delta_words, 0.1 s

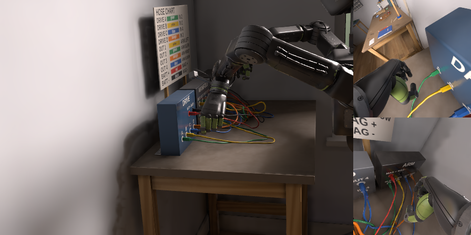R 260 341 1855, -17 98 -5, -30 0 95, 26, tips 17 18 107, 17 75 108, 6 44 74, -10 40 66, -21 39 59. L 69 430 1389, -15 98 14, 31 -9 95, 9, tips 17 -30 106, 18 -64 108, 6 -43 74, -10 -40 66, -21 -39 59. Base. Camera 504, -2 26 97, 100 7 0

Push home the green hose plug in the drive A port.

R right 0 open 1t500500500i500500500m500500500r500500500l500500500 L left 4 away 1 tipaway 0t500500500i500500500m500500500r500500499l500500499
